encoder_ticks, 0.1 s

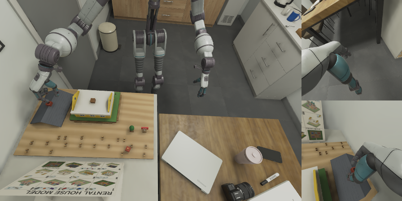R joints -13 35 36 115 22 -75 48, 416 -686 901, 14 8 -99, 53 -85 1, 21, tips 21 29 153, 23 87 155, 8 54 93. L joints -25 28 6 109 29 -46 7, 304 390 621, -14 -9 -99, -99 -3 15, 119, tips 22 14 152, 30 -130 154, 6 -130 154. Torso joints 556. Base. Camera 964 -267 1661, -49 17 -85, 20 98 8
1895,2448,2454,3351,2304,1192,2600,21,21,29,153,23,87,155,8,54,93,1763,2365,2117,3287,2378,1528,2122,119,22,14,152,30,-130,154,6,-130,154,556,0,0,2048

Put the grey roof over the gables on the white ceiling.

1954,2412,2434,3341,2182,1101,2725,21,21,29,153,22,87,155,8,54,93,1763,2365,2117,3287,2379,1528,2122,119,22,14,152,30,-130,154,6,-130,154,556,0,0,2048
